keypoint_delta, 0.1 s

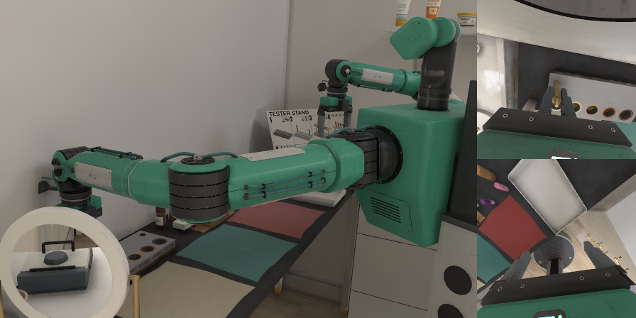R 336 301 1518, 0 100 0, 83 0 56, 110. L -353 486 950, -1 100 0, 46 0 89, 15. Base. Camera 567, 1 26 97, 100 -3 0

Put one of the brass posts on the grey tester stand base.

R500500500500500500500500500 L500506500492499487506499514
